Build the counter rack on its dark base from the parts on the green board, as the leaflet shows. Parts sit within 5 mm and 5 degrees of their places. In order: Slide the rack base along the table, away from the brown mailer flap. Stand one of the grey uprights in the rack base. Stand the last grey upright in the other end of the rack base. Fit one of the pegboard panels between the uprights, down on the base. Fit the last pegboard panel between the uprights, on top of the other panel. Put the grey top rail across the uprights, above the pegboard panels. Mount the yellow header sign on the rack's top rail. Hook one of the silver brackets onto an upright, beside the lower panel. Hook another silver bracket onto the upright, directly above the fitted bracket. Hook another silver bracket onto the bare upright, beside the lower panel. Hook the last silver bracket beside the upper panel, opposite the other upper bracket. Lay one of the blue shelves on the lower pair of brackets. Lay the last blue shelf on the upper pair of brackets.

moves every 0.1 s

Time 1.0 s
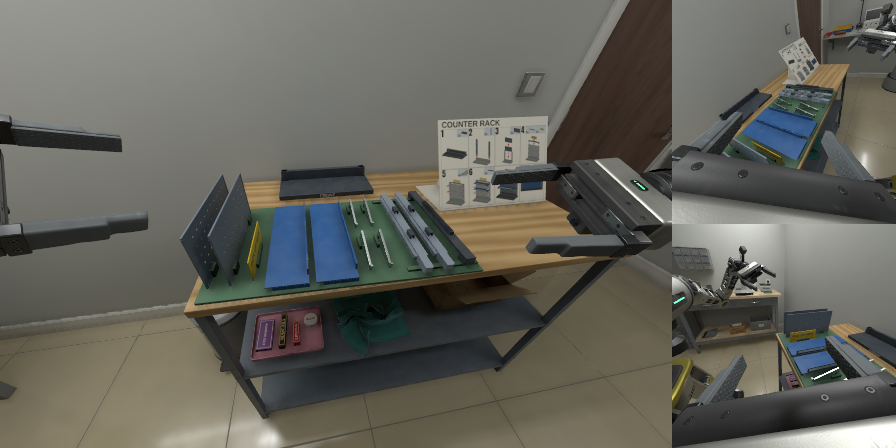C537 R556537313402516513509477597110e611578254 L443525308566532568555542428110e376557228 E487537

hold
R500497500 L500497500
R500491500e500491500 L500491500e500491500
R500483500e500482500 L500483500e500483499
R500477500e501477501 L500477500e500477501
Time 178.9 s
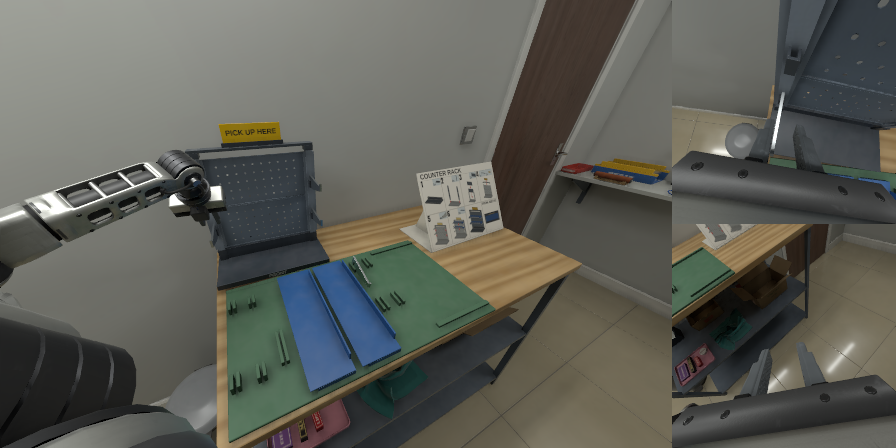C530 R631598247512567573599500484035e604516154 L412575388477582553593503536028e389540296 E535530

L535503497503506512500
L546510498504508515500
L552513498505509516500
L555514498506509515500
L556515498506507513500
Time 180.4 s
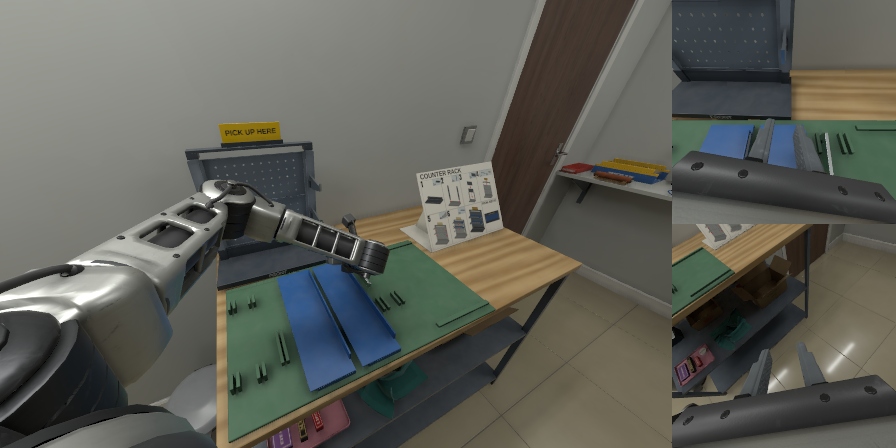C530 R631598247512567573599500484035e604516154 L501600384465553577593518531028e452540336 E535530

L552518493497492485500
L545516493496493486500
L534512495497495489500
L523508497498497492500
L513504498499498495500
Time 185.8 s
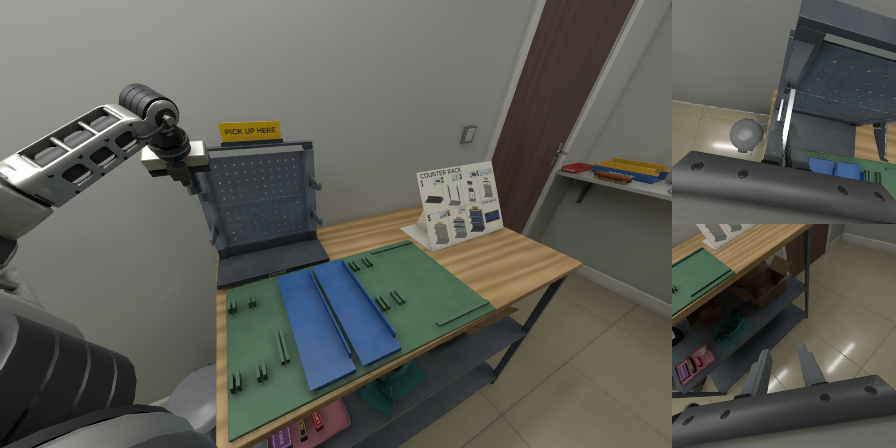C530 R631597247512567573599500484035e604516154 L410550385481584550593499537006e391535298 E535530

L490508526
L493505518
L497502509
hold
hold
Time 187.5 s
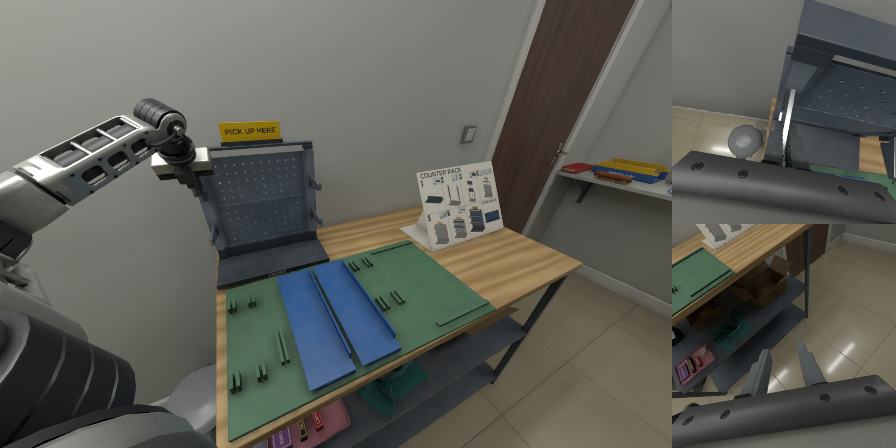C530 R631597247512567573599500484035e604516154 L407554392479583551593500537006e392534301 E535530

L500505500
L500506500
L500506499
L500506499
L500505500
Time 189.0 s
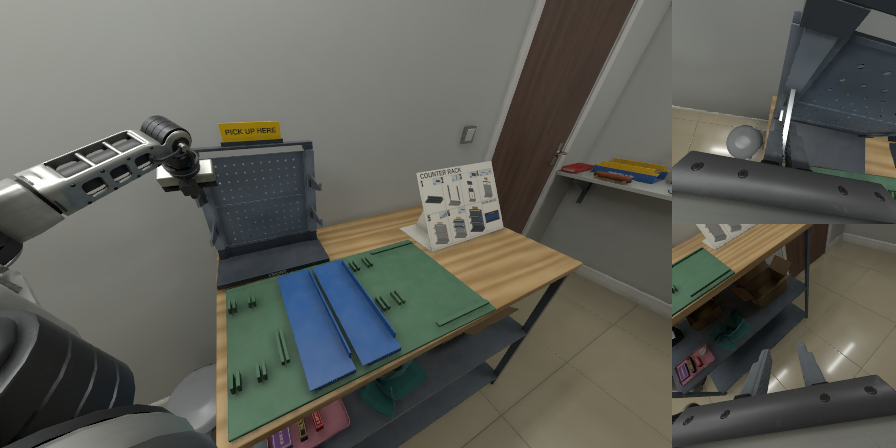C530 R631597247512567573599500484035e604516154 L407561392479583552593500538006e391535300 E535530

hold
hold
hold
hold
L501492498
L502480495
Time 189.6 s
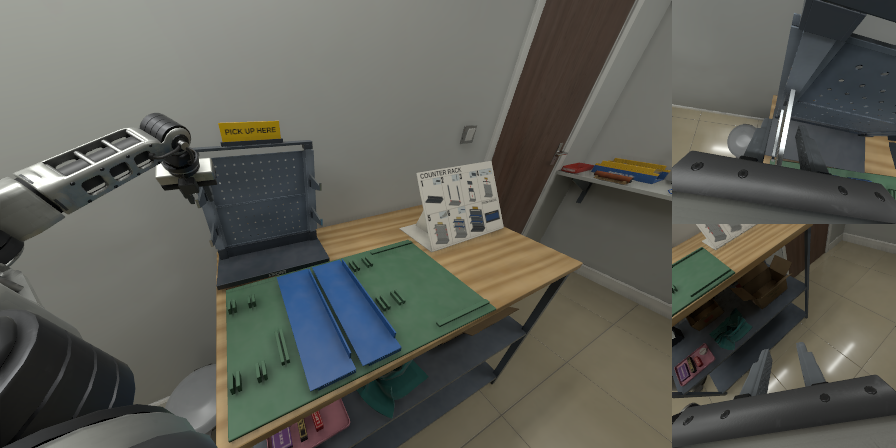C530 R631597247512567573599500484035e604516154 L407559391479583551593500538035e391535300 E535530

L504470493
L505466491
L510472492
L517485494
L530499496
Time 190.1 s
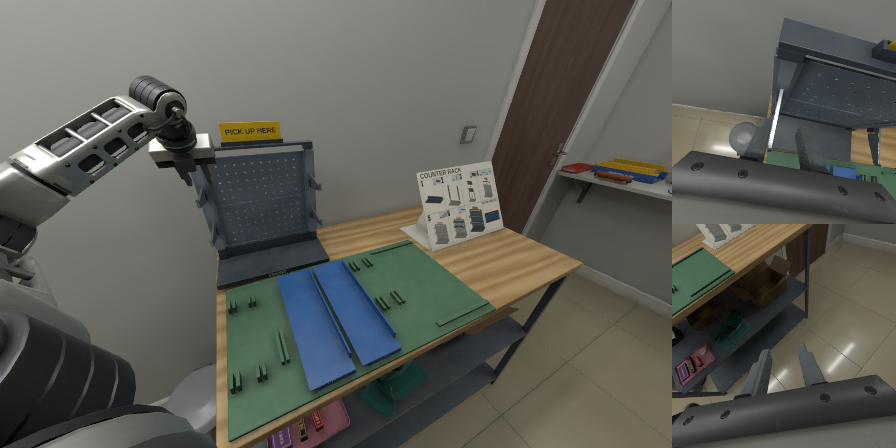C530 R631597247512567573599500484035e604516154 L414546387479583551593500538035e393533303 E535530

L544509496501499500500
L553516495
L556520493
L556524492501500501500e517494518
L555526491e519493519
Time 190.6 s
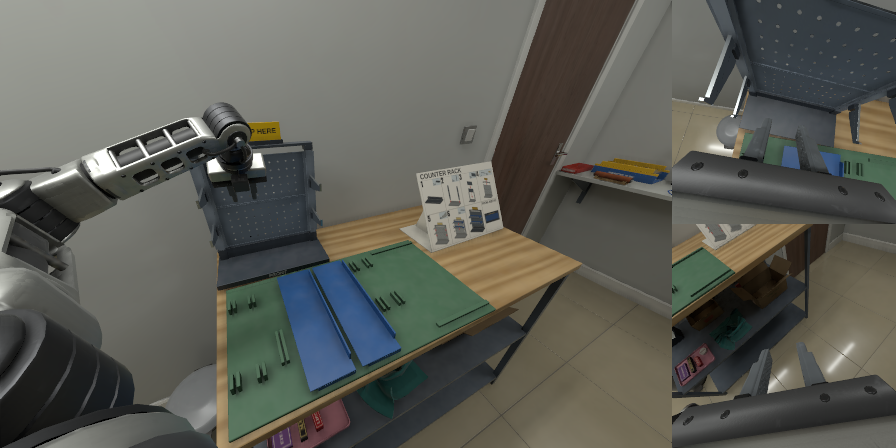C530 R631598247512567573599500484035e604516154 L440555384478582553592500538035e400532311 E535530

L554528489501499500500e522494520
L553529489501499500500
L552529489501499500500
L552531488
L552531488501499500500
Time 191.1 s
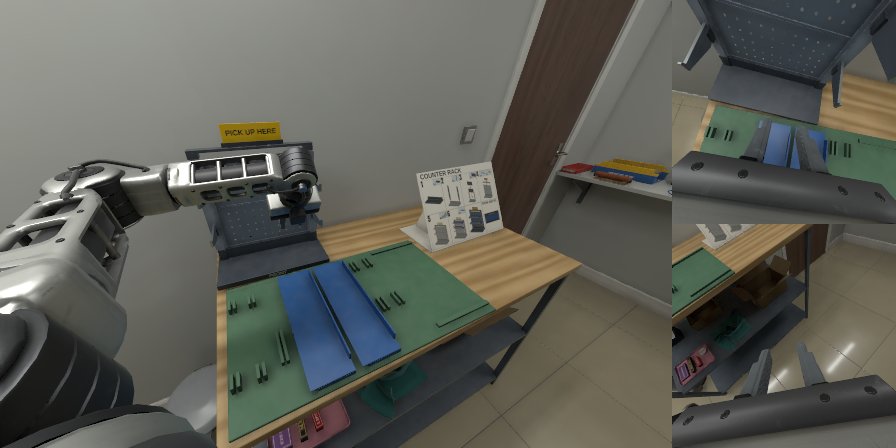C530 R631598247512567573599500484035e604516154 L472573378476581554592500540035e415531324 E535530

L552532488501499501500
L551532488e547507521
L550532488501500500500e547507517
L550533488
L550534487501500500500
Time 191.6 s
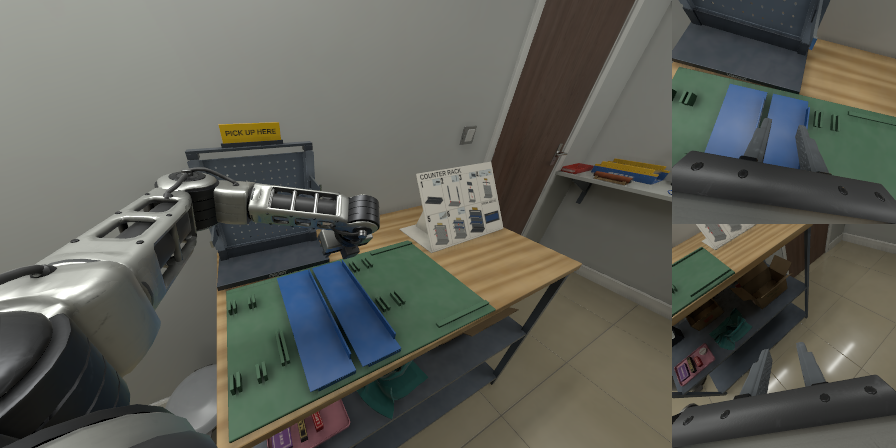C530 R631598247512567573599500484035e604516154 L500591371475580555591501541035e440535335 E535530

L546532487501500500500
L539527488
L530521491501501500500
L520514494
L511508497
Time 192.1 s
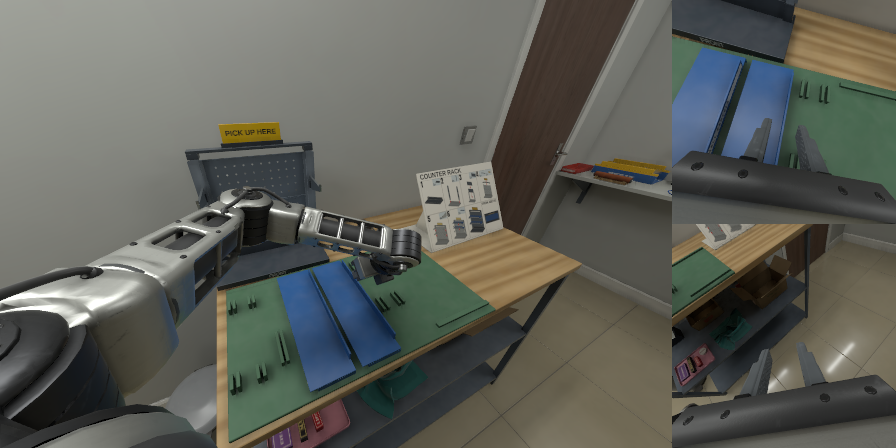C530 R631598247512567573599500484035e604516154 L517603366474579556591501541035e460543336 E535530

L504503499
hold
hold
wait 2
L499508504
L497517508500500499500
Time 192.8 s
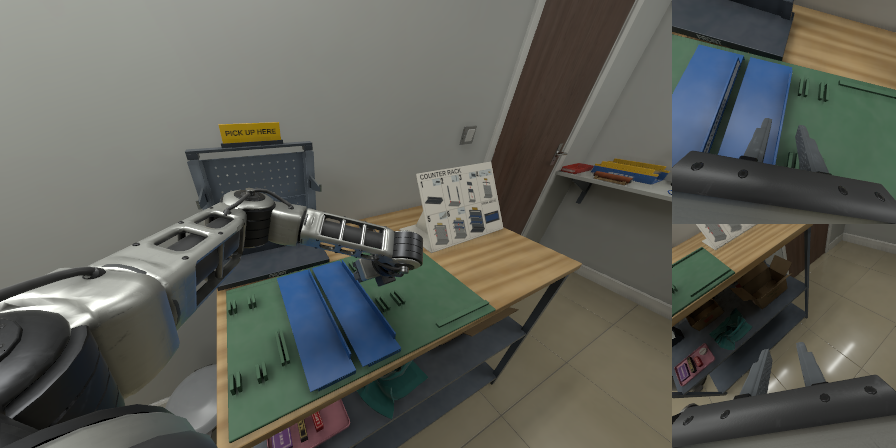C530 R631598247512567573599500484035e604516154 L517605367475579556591500540035e461544335 E535530

L496522509
L496523509
L497522508
L497520507
L497515506
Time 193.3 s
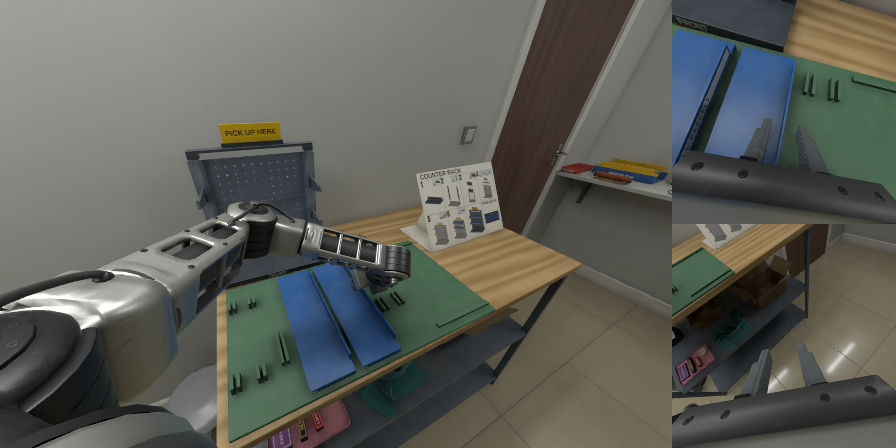C530 R631598247512567573599500484035e604516154 L515617372475579556591500541035e461550334 E535530

L498511505
hold
L500502500
hold
hold
L500500500500500500465
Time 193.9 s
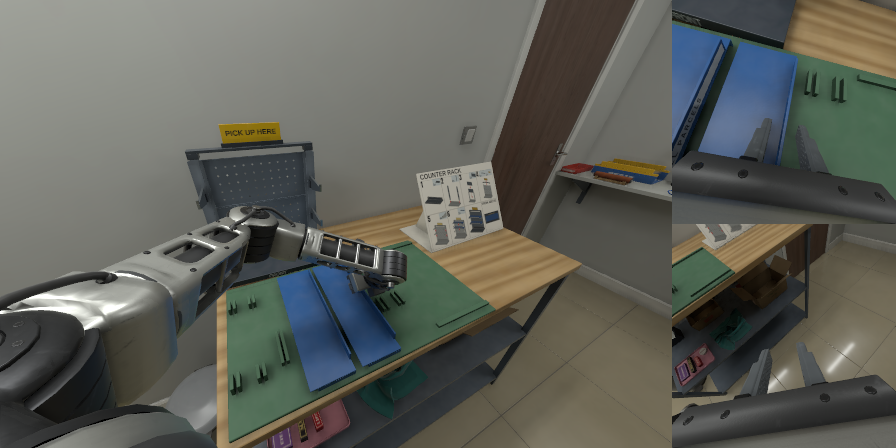C530 R631598247512567573599500484035e604516154 L515620373475579556591500540035e461551334 E535530

hold
hold
hold
hold
hold
L500485500e499488503
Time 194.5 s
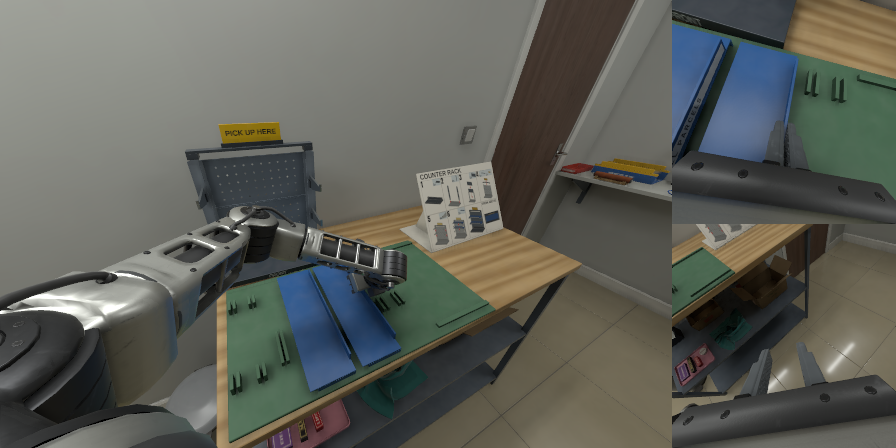C530 R631598247512567573599500484035e604516154 L515619373475579556591500540004e461551334 E535530

L500471500e495482504
L500460500500501500500
L498459499498503500500
L497469499496508499500
L496484499495512499500
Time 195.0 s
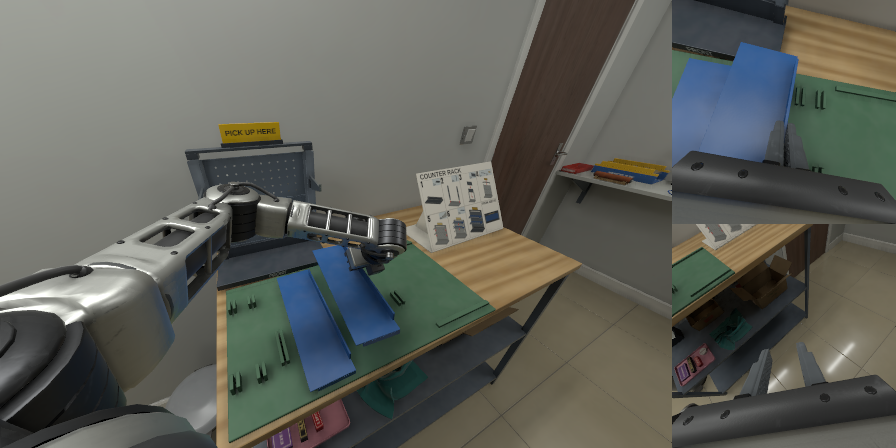C530 R631598247512567573599500484035e604516154 L514601373481581555595500532004e455541336 E535530

L493491499493517499500
L491492498491521499500
L488492497490525499500
L486491496490527499500
L483490494491529498500
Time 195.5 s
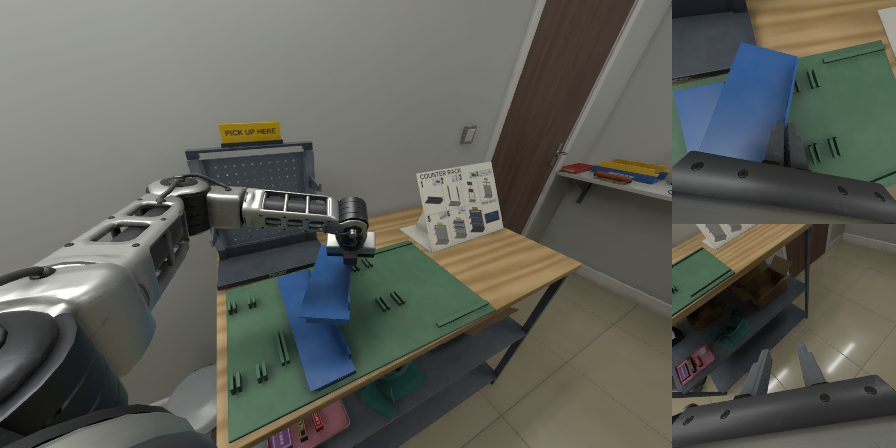C530 R631598247512567573599500484035e604516154 L508597371507590543599499488004e436538334 E535530

L480490493493529498500
L477490493495529498500
L475489493497530497500
L473485494499530495500
L470482494502530494500
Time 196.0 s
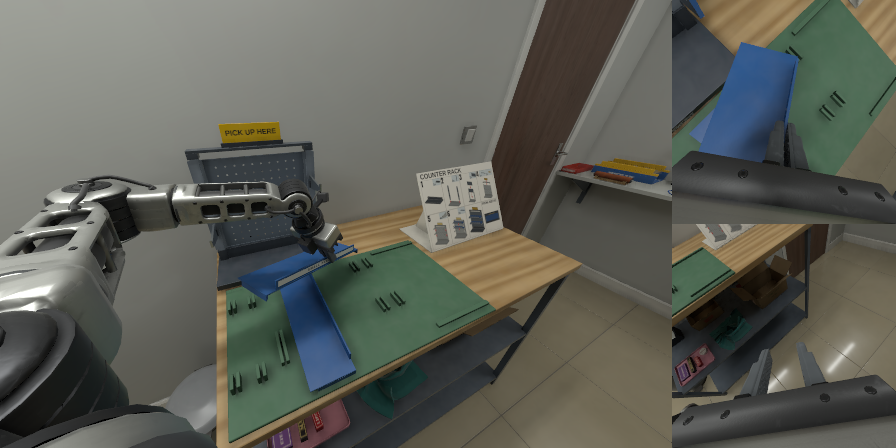C530 R631598247512567573599500484035e604516154 L494591367534590526577489437004e413536323 E535530

L466478494506529494500
L462475493509527494500
L462473493512523495500
L465474495514518496500
L472480504511513497500
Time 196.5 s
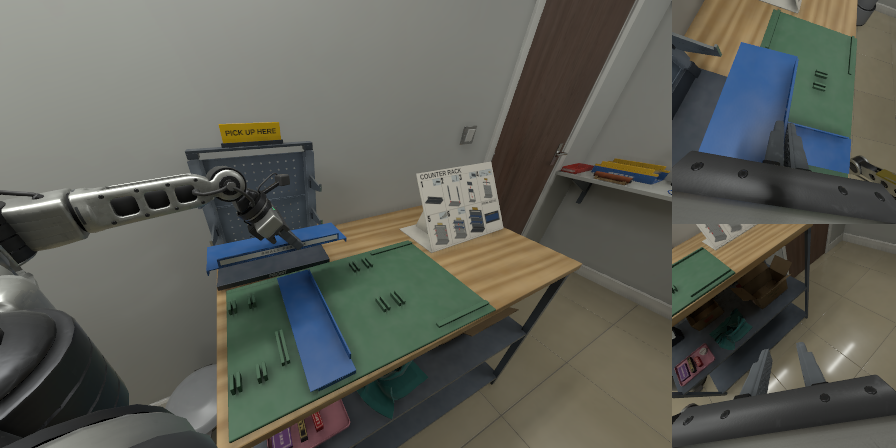C530 R631598247512567573599500484035e604516154 L475577364554580524542499409004e393534303 E535530

L478487514507508498500
L482495527
L483500537501501501500
L484501541
L483501541
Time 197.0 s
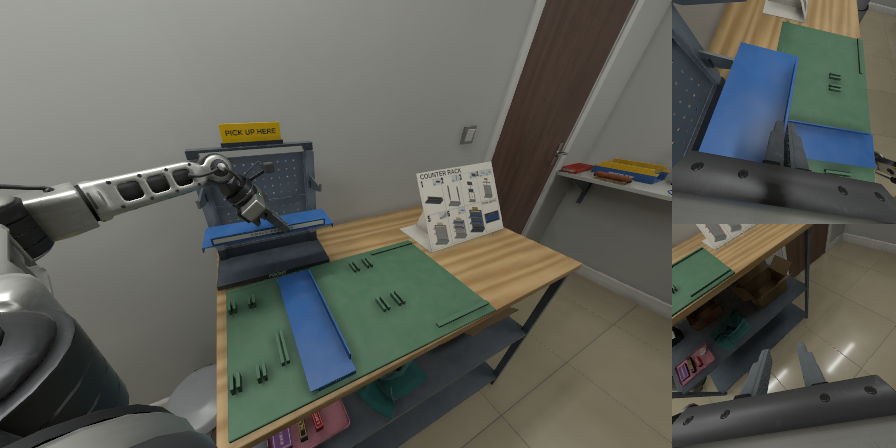C530 R631598247512567573599500484035e604516154 L465576382557579524537502407004e395534306 E535530

L484501540
L485501537
L489500528
L492500518
L496499509
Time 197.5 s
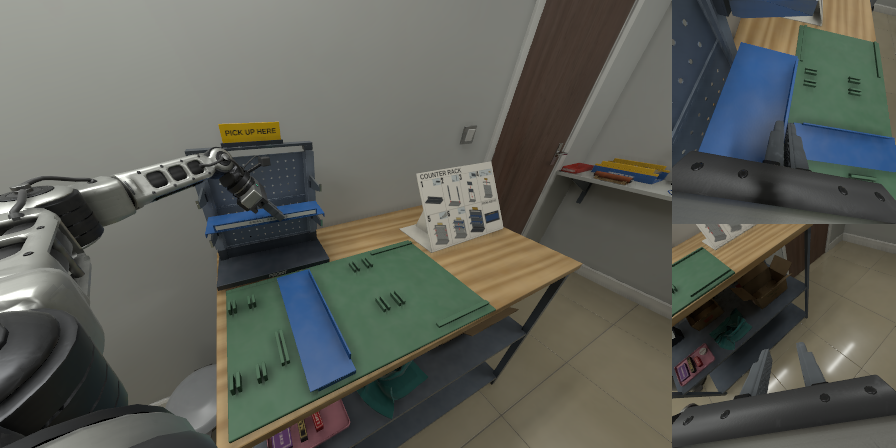C530 R631598247512567573599500484035e604516154 L459576397556579524537502407004e403535315 E535530

hold
hold
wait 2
L499500500
L498501502501500501500
L497502503502500501500
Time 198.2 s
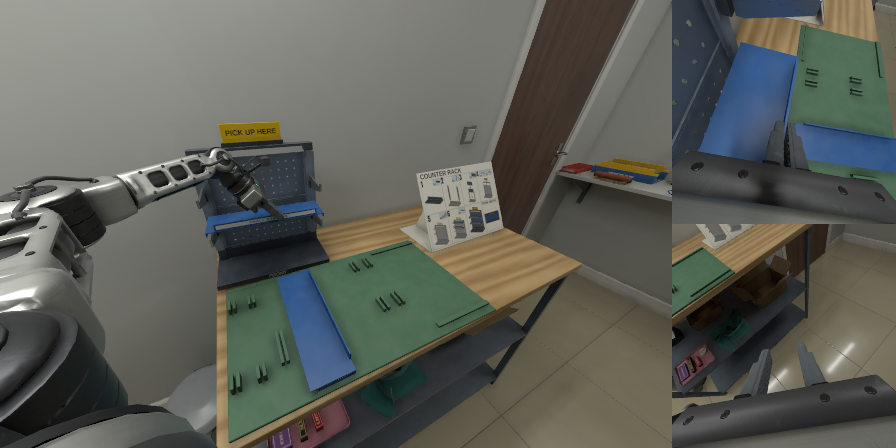C530 R631598247512567573599500484035e604516154 L458577397556579525538503407004e404535316 E535530

L498503502502500501500
L498503501502500501500
L499503501
L499504501
L500504500
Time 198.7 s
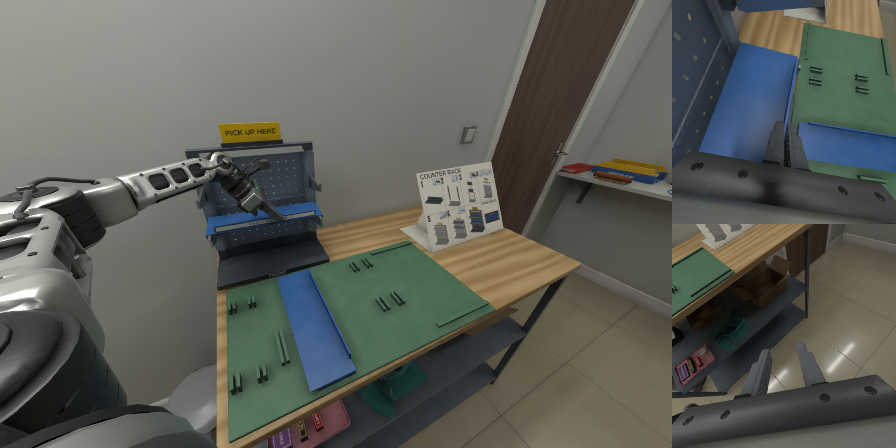C530 R631598247512567573599500484035e604516154 L458579398555579527537505407004e404535315 E535530

L500504500
L500504500
L500504500
L500504501
L499504501
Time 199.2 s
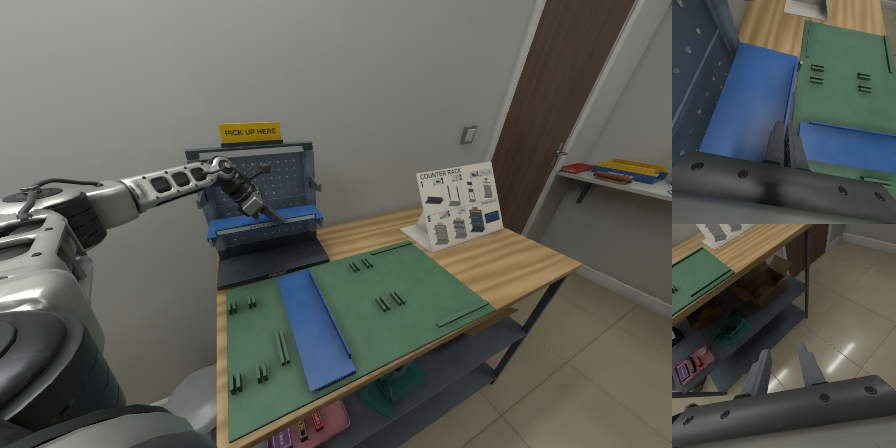C530 R631598247512567573599500484035e604516154 L458581398555579527537505407004e404536316 E535530

L499504500
L499503500
L500503500
L500502500
hold
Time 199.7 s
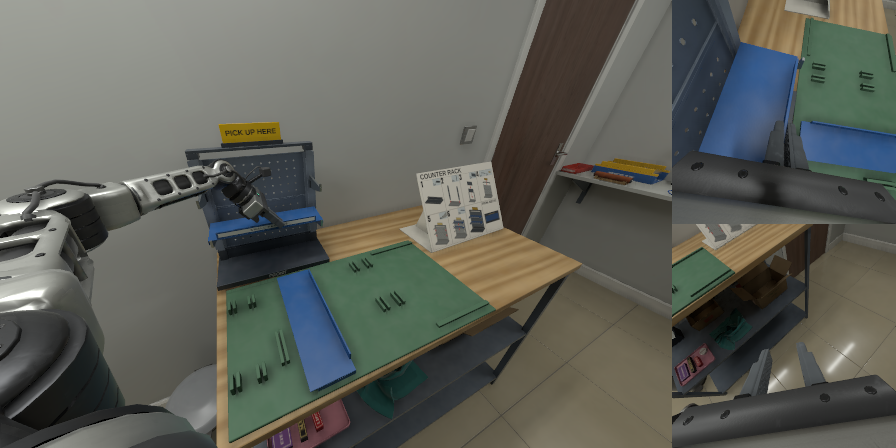C530 R631598247512567573599500484035e604516154 L458584399555579527537505407004e404536316 E535530

hold
L500501500500500500531
hold
hold
L500500500
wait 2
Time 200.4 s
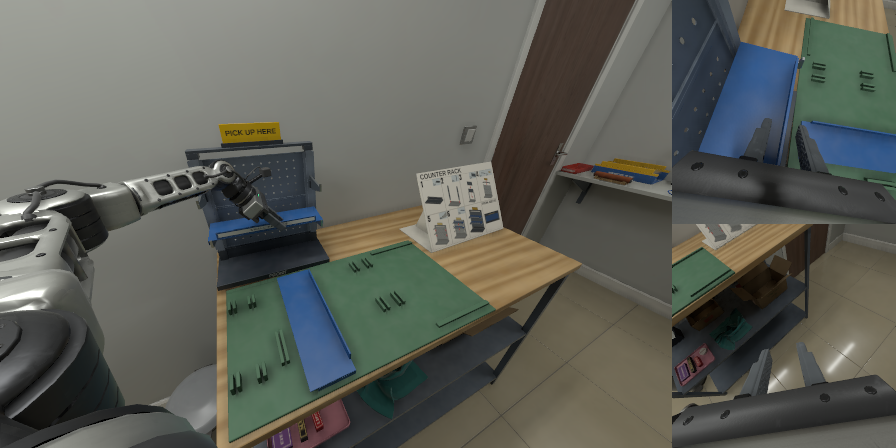C530 R631598247512567573599500484035e604516154 L458584399555579527537505407035e404536316 E535530

L498493499
L495480497
L493471495500499500500
L493471492499498501500
L497478491497496503500
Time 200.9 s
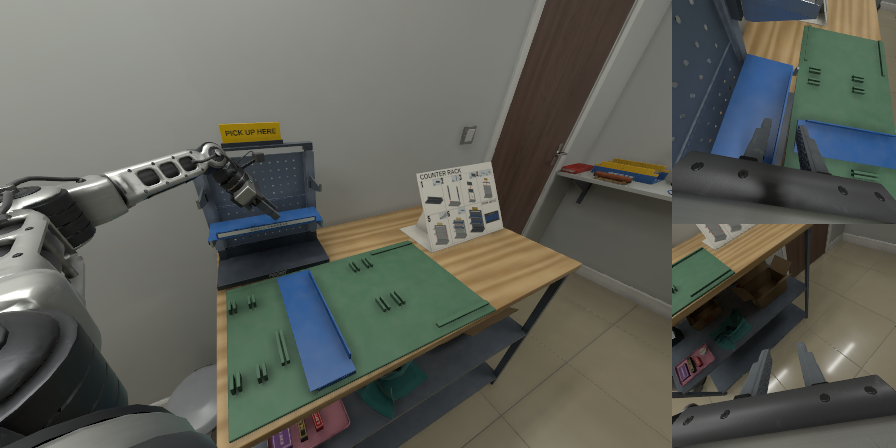C530 R631598247512567573599500484035e604516154 L455572396554580527540505408035e402534314 E535530

L502488489495493505500
L509498484492489508500
L515503478489484511500
L518505474489479513500
L519507471492476514500
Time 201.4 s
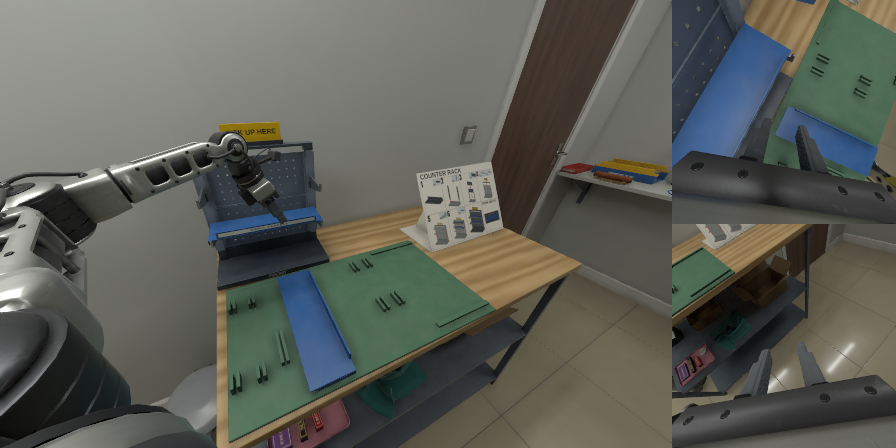C530 R631598247512567573599500484035e604516154 L461572385530592525564500423035e402533314 E535530

L519508471496474513500
L519508472500472512500
L519509474504472511500
L519511475508472509500
Re500500500 L519513475511472507500e521499516
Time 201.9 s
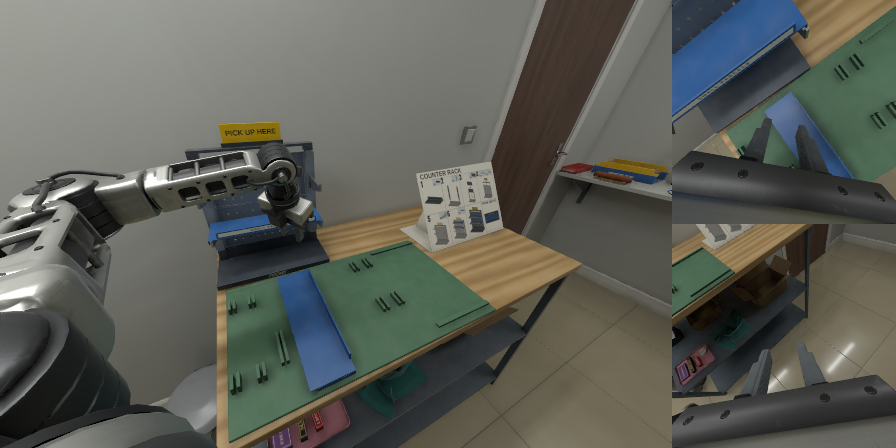C530 R631598247512567573599500484035e604516154 L471576372498593536590518460035e408534319 E535530

L519516476513473506500
L519518476514474504500
L520522475516474502500
L522526475518476498500
L526531474519478493500
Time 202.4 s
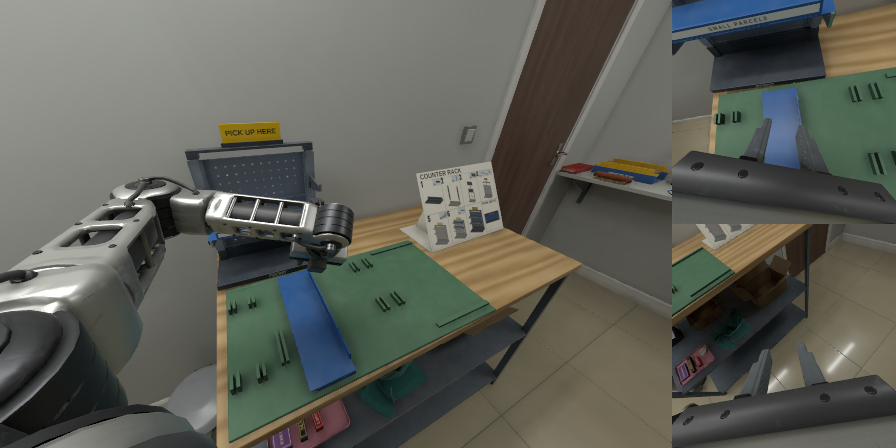C530 R631598247512567573599500484035e604516154 L484589357470578555595525517035e426538330 E535530

L526533474518481490500e545515513
L524532477516486488500e542505510
L520526484513490489500e535501507
L513518489508494492500e524500504
L507510494504496495500e515498502
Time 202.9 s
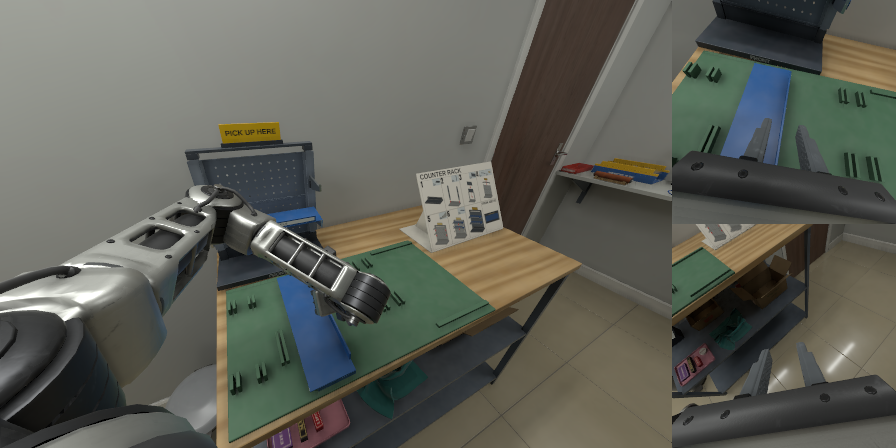C530 R631598247512567573599500484035e604516154 L494603347470568567592502540035e446542335 E535530

hold
L501501499500500499500
hold
L500500500
hold
hold
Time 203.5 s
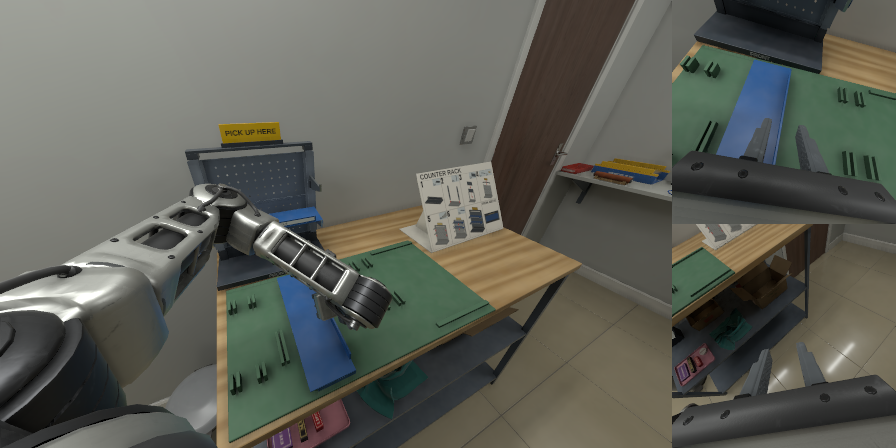C530 R631598247512567573599500484035e604516154 L495603347470568567591500541035e448542335 E535530

L498508505
L496517509
L495522510
L494522510
L495521510
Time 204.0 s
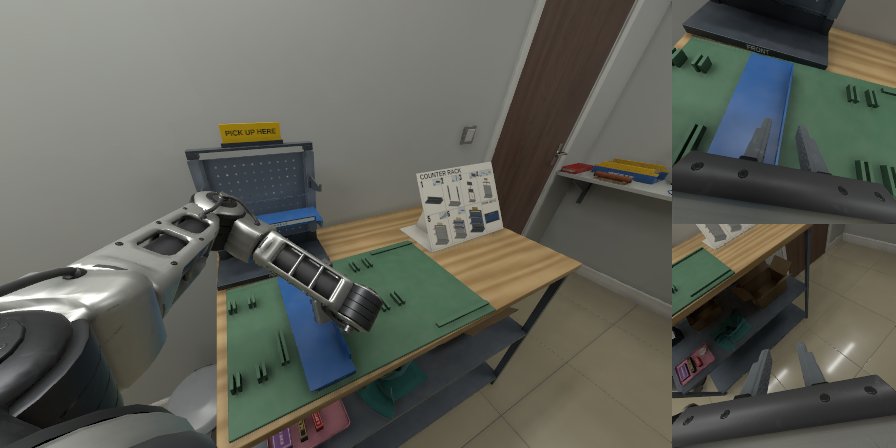C530 R631598247512567573599500484035e604516154 L493612351470568567591500541035e446545335 E535530

L496520510
L497516508
L498511505
L499505502
hold
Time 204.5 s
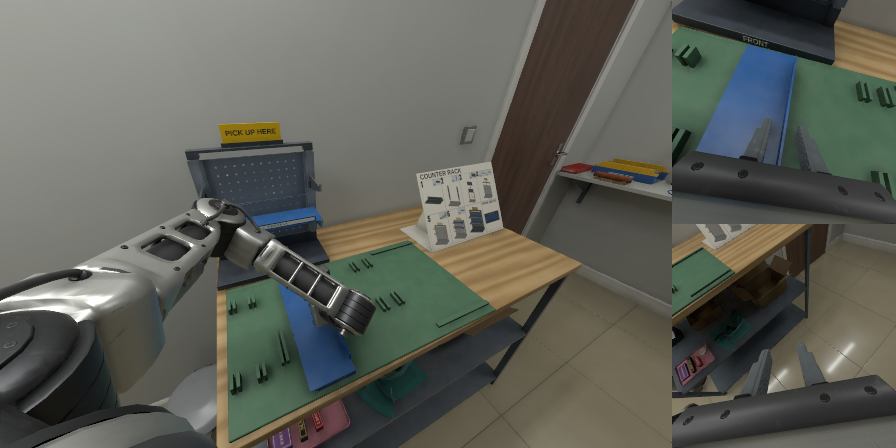C530 R631598247512567573599500484035e604516154 L491619355470568567591500541035e446548334 E535530

hold
L500500500500500500465
hold
hold
hold
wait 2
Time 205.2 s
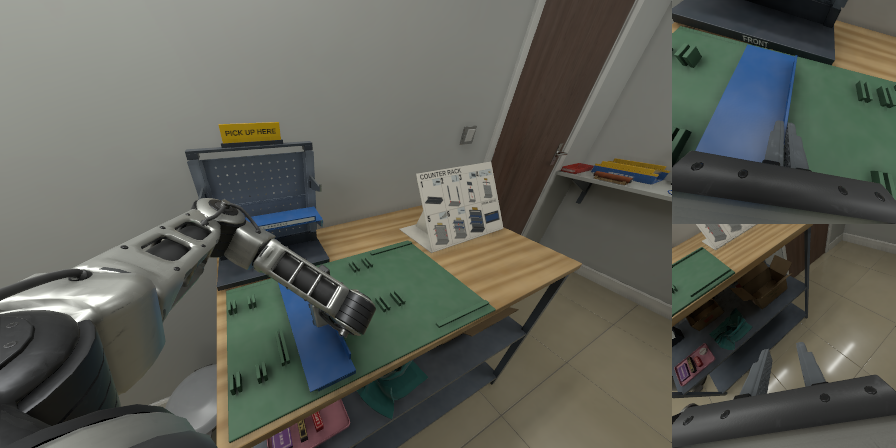C530 R631598247512567573599500484035e604516154 L491619355470568567591500541004e446548334 E535530

L500486500
L500470500e492483502
L500454501498504500500e485473501
L499446501495509501500e475470498
Re500501500 L498450501491517502500e465470493
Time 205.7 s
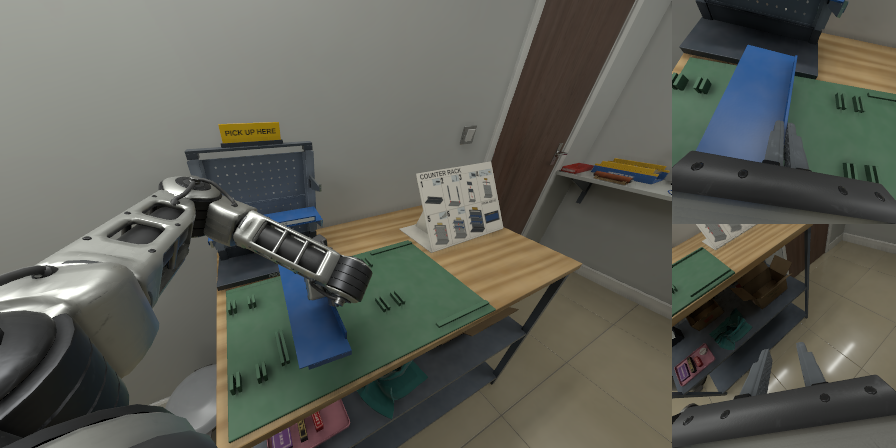C530 R631598247512567573599500484035e604516154 L491602355475571566594501534004e439538334 E535530

L497460501487523502500
L497466501486526501500
L497467501487527499500
L497467501488527498500
L496466500489528497500
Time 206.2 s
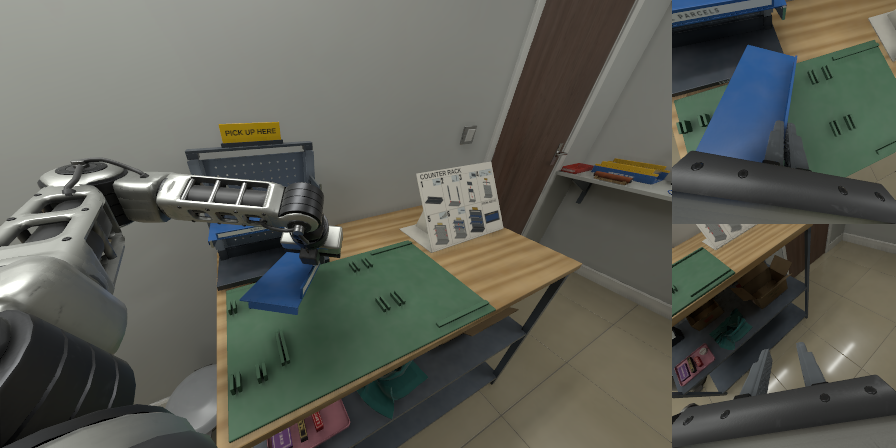C530 R631598247512567573599500484035e604516154 L489582355505586551599502485004e415529324 E535530

L493465501492529496500
L489464502496529495500
L483464504501529494500
L478463505505529493500
L474464506509528492500
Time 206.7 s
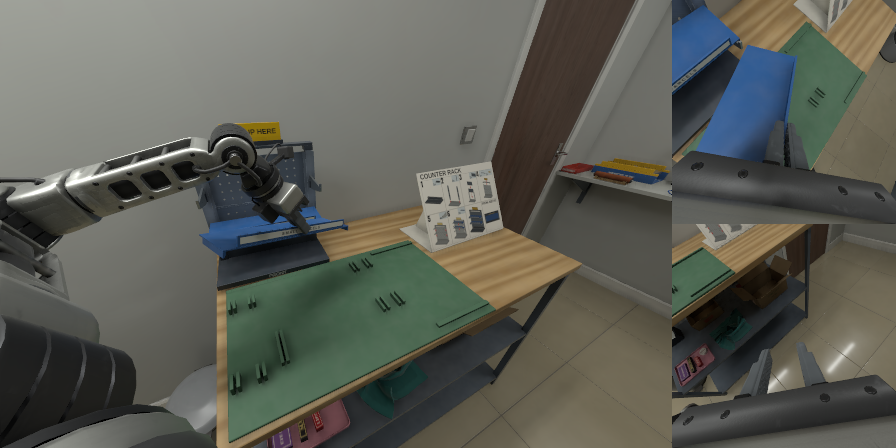C530 R631598247512567573599500484035e604516154 L482563357539585534576491436004e397533308 E535530

L472465507512526492500
L472468508514524492500
L473472508514521493500e490513481
L477479513511516495500e496509492
L480487520508511497500e501503501
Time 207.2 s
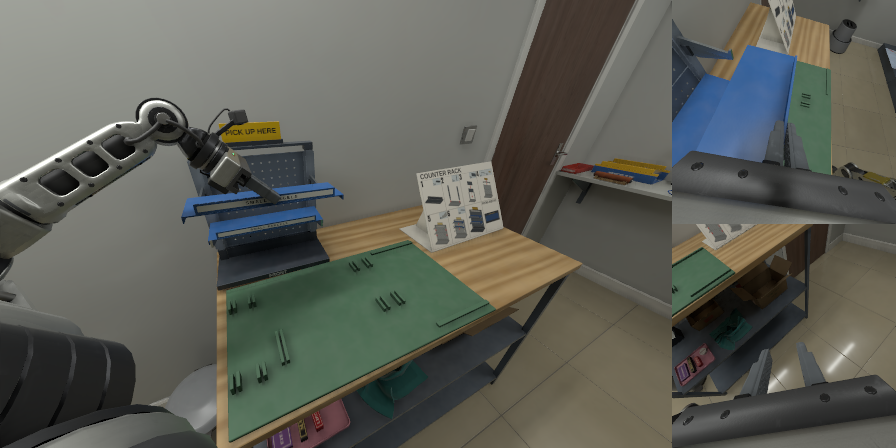C530 R631598247512567573599500484035e604516154 L467546362565570530542500409004e390539296 E535530

L482494530
L483499537502501500500
L484502541
L484501542
L484501540
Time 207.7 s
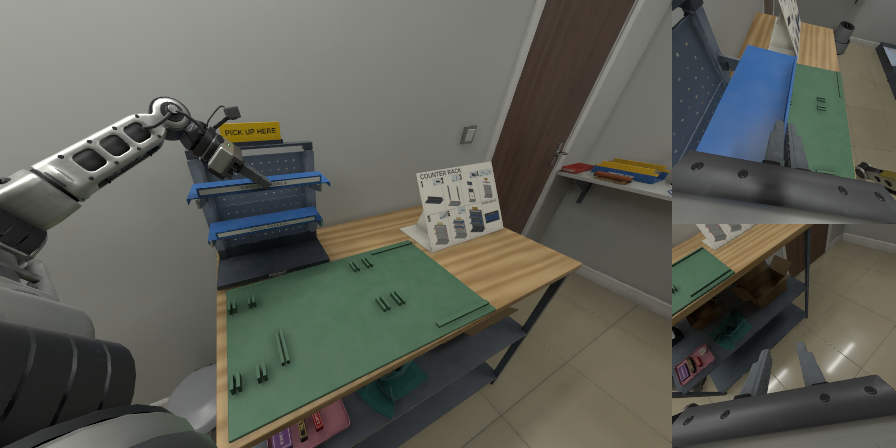C530 R631598247512567573599500484035e604516154 L457546383567568529537502407004e394535304 E535530

L486501536
L489500528
L493500519
L497499509
L499499502
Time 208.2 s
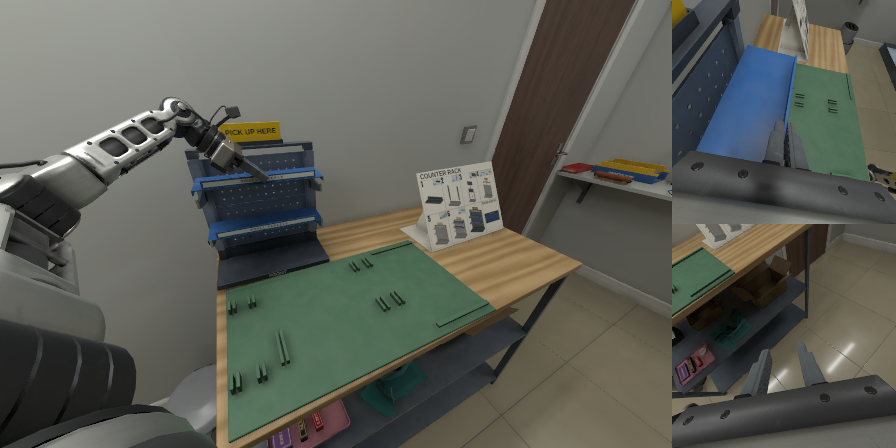C530 R631598247512567573599500484035e604516154 L452546394567569529538503407004e400530311 E535530

L499499500501500500500
hold
hold
L500500500
L499501501501500500500
L498502502502500500500
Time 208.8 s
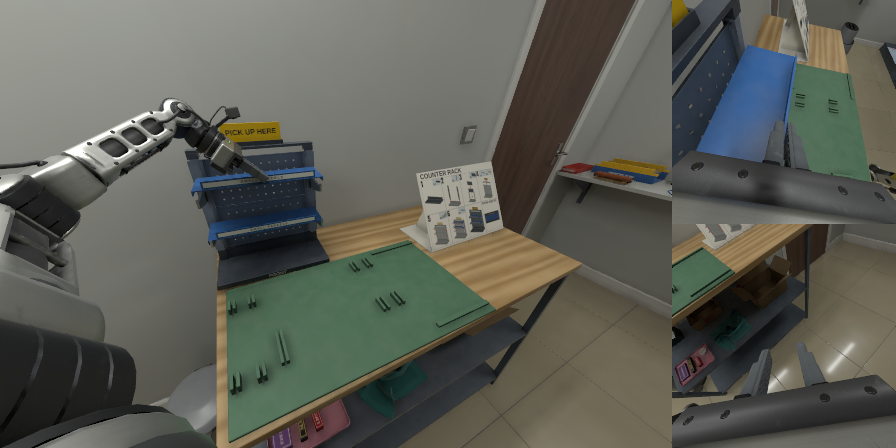C530 R631598247512567573599500484035e604516154 L452546395567568529538503407004e400530311 E535530

L497502502502500500500
L498503501
L499503501501500500500
L499504501
L500504500
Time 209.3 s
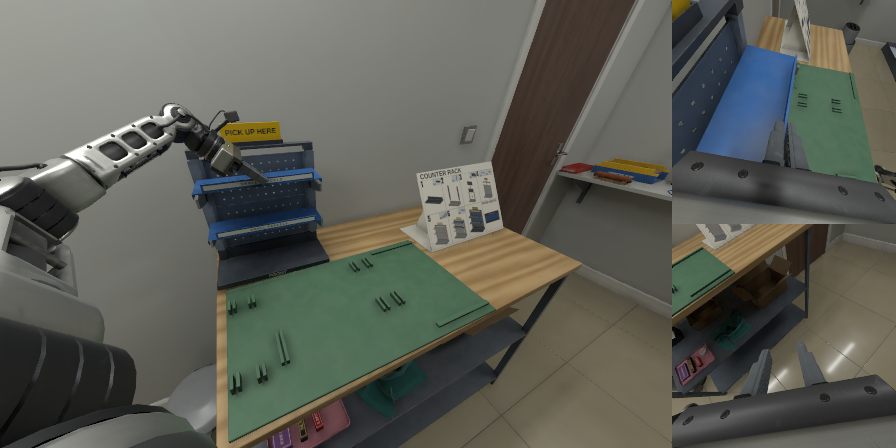C530 R631598247512567573599500484035e604516154 L451549396567568531538505407004e400531311 E535530

L500504500
L500504500
L499504500
L500504500
L500504500
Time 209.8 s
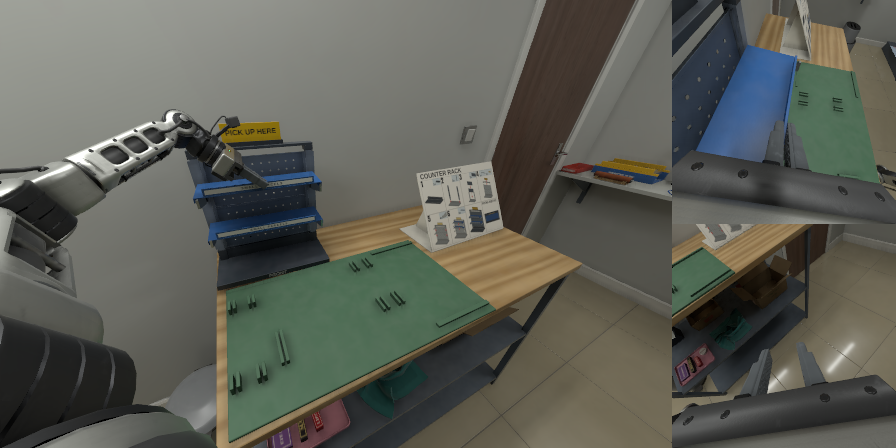C530 R631598247512567573599500484035e604516154 L451551396567568531538505407004e399531311 E535530

L499504501
L499503501
L500503500
L500502500
hold
